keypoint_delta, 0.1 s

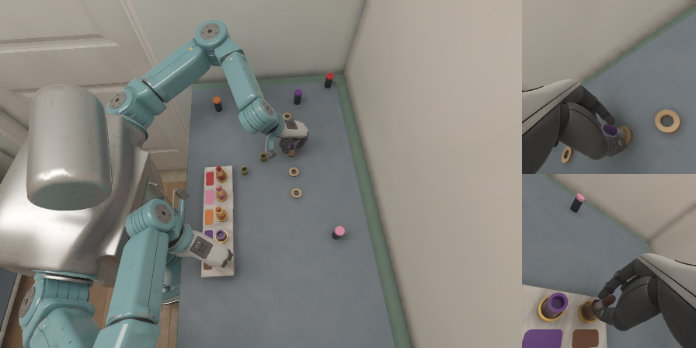R -126 718 123, 0 100 0, 89 0 -45, 2, tips 12 35 123, 22 59 125, 6 45 63. L 76 756 455, 0 100 0, -92 0 -39, 13, tips 15 -27 125, 16 -66 126, 6 -43 74. Base. Camera 799, -3 90 44, 100 3 0

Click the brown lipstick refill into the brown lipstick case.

R500498500496500502504500498t501499500i501501500m500500500 L500500500504499502496499498t500500500i500500500m500500500 B500500500
